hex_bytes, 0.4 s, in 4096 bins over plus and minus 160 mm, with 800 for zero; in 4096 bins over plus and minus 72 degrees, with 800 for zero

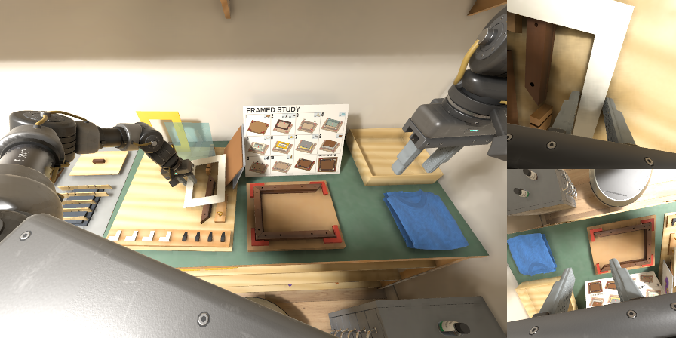R 296 301 243, 0 100 0, -100 0 -8, 50. L -269 732 506, 23 97 9, -97 23 -4, 35. Base. Head 20 52. Camera 763, 0 79 62, 100 0 0

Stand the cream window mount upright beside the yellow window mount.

8008008008008008008A87FD8058007FF801800FFF800800800800800
